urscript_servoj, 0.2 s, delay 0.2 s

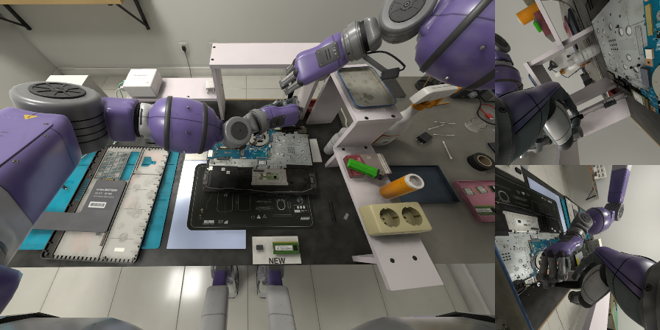R joints 114 55 -87 98 118 -50 -95, 556 -127 202, 53 21 -82, -40 92 -2, 23, tips 15 28 124, 24 66 125, 7 66 125, -10 40 65. L joints 101 23 -108 98 -50 -32 42, 566 -126 141, 95 -29 -15, 29 96 -5, 0, tips 16 -38 106, 19 -56 109, 7 -45 63, -10 -44 55. Torso joints 382. Base. Head 0 63. Camera 164 0 500, 46 0 -89, 0 -100 0
servoj([1.9847, 0.9652, -1.5210, 1.7100, 2.0658, -0.8705, -1.6658]) # right
rq_move(194) # right
set_thumb([0.015, 0.028, 0.124]) # right
set_index([0.024, 0.066, 0.125]) # right
set_middle([0.007, 0.066, 0.125]) # right
set_ring([-0.010, 0.040, 0.065]) # right
servoj([1.7567, 0.4005, -1.8878, 1.7119, -0.8770, -0.5598, 0.7286]) # left
rq_move(255) # left
set_thumb([0.016, -0.038, 0.106]) # left
set_index([0.019, -0.056, 0.109]) # left
set_middle([0.007, -0.045, 0.063]) # left
set_ring([-0.010, -0.044, 0.055]) # left
set_torso([0.382])
set_base([0.000, 0.000, 0.0000])
set_head([-0.0013, 1.0987])

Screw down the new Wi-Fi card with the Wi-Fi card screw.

servoj([1.9611, 0.6332, -1.4110, 1.0884, 2.2792, -1.6276, -2.4548]) # right
rq_move(192) # right
set_ring([-0.010, 0.040, 0.066]) # right
servoj([1.7578, 0.4013, -1.8891, 1.7123, -0.8774, -0.5590, 0.7277]) # left
set_thumb([0.023, -0.064, 0.085]) # left
set_index([0.026, -0.028, 0.084]) # left
set_torso([0.381])
set_head([-0.0020, 1.0968])
